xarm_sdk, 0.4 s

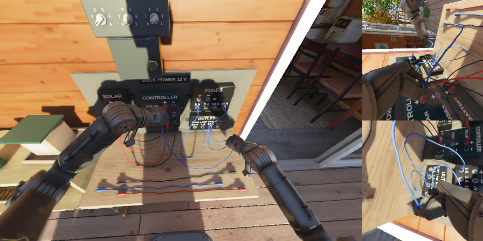R 483 -281 115, 51 -47 -72, 67 74 -1, 1, tips 10 29 105, 13 47 106, 5 37 53, -8 36 47, -18 35 43. L 517 55 265, 69 3 -72, -4 100 0, 2, tips 13 -29 104, 13 -48 106, 6 -38 52, -9 -36 47, -18 -35 42. Base. Camera 134 -5 654, 70 -4 -71, -6 -100 0
right.set_servo_cartesian([482.6, -281.4, 115.1, -179.1, 43.8, 138.7])
right.set_gripper_position(13)
right.move_thumb(10.1, 28.5, 104.9)
right.move_index(13.3, 47.3, 106.3)
right.move_middle(5.4, 37.4, 53.1)
right.move_ring(-8.3, 35.8, 47.2)
right.move_little(-18.4, 34.9, 42.5)
left.set_servo_cartesian([517.1, 55.1, 264.5, 179.7, 43.6, -177.6])
left.set_gripper_position(18)
left.move_thumb(12.7, -28.8, 104.4)
left.move_index(13.3, -48.2, 105.5)
left.move_middle(5.8, -38.1, 52.5)
left.move_ring(-8.6, -36.3, 47.1)
left.move_little(-18.2, -35.1, 42.3)
base.move(0.0, 0.0, 0.0)

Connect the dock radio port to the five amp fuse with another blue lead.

right.set_servo_cartesian([544.4, -267.4, 101.9, -179.5, 43.8, 155.2])
right.set_gripper_position(0)
right.move_thumb(15.1, 53.6, 94.9)
right.move_index(18.4, 23.0, 94.8)
right.move_middle(5.4, 37.4, 53.0)
right.move_ring(-8.4, 36.0, 47.2)
right.move_little(-17.8, 34.2, 43.3)
left.set_servo_cartesian([548.5, -63.8, 272.1, 179.9, 43.7, -180.2])
left.set_gripper_position(0)
left.move_thumb(15.6, -50.8, 95.4)
left.move_index(17.5, -27.6, 95.8)
left.move_middle(5.8, -38.1, 52.4)
left.move_ring(-9.0, -35.8, 46.7)
left.move_little(-17.9, -35.1, 42.3)
base.move(0.2, 0.0, 0.0)
